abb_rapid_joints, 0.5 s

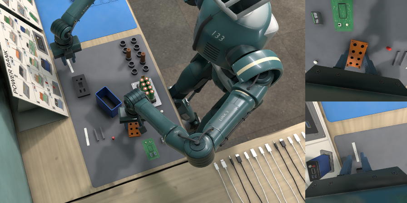R joints 94 28 -118 61 -74 70 -64, 586 -234 37, -1 -1 -100, -100 -6 1, 26. L joints 85 33 -104 103 -99 75 -31, 429 117 15, 1 1 -100, 98 -22 0, 45. Torso joints 411. Base. Camera 662 723 1432, -21 -42 -88, -93 35 6
T_ROB_R: MoveAbsJ [94.2,27.6,-118.0,61.3,-73.5,69.8,-63.8], vmax, fine, tool0;
T_ROB_R: g_MoveTo 25.9;
T_ROB_L: MoveAbsJ [84.7,33.4,-104.0,103.4,-98.9,75.0,-31.0], vmax, fine, tool0;
T_ROB_L: g_MoveTo 44.6;
Set_torso [411.5];
Set_base [0.0,0.0,0.0];

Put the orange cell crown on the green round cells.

T_ROB_R: MoveAbsJ [94.0,27.6,-118.0,61.3,-73.5,69.7,-63.8], vmax, fine, tool0;
T_ROB_L: MoveAbsJ [90.0,33.1,-101.9,106.1,-93.8,78.8,-28.0], vmax, fine, tool0;
T_ROB_L: g_MoveTo 34.9;
Set_torso [413.0];
